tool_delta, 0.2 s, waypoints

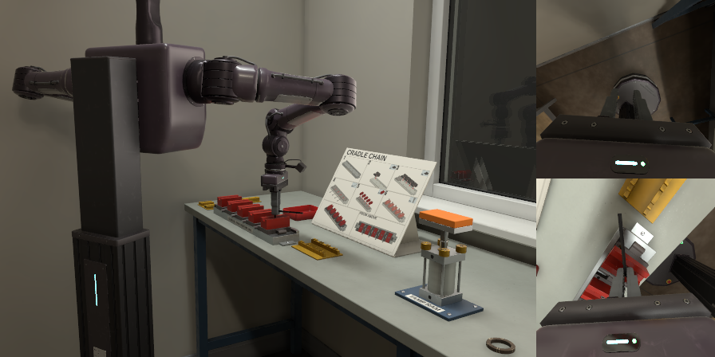R 24 377 1560, 0 100 0, -35 0 -94, 4. L -515 330 1766, 0 100 0, 100 1 8, 26. Base. Camera 471, 0 17 98, 100 0 0

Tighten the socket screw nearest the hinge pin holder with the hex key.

R499501500500500552496 L500500500 B500500500
